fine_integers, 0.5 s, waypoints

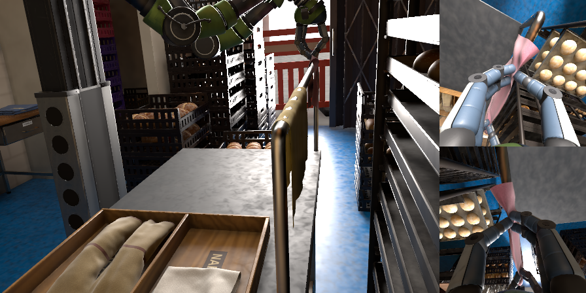R 654 108 393, 1 0 -100, -100 4 -1, 0, tips 0 -8 144, 12 3 145, -12 3 145. L 653 284 392, 0 -1 -100, 94 33 0, 0, tips 0 10 143, 12 -4 145, -12 -9 145. Base. Camera 716 -1063 470, -29 91 -29, 96 28 -8
65357,10834,39325,-21755,22653,-120,0,0,-835,14387,1151,311,14545,-1152,297,14519,65270,28362,39199,18180,25586,-85,0,0,977,14343,1151,-398,14500,-1151,-865,14510,0,0,0

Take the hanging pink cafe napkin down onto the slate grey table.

57843,9415,46509,-21278,22161,-1022,137,0,24,14024,1152,-342,14273,-1152,-361,14235,57855,26976,46483,17870,24879,695,0,0,675,14242,1151,-97,14400,-1152,-660,14410,-9,0,-1
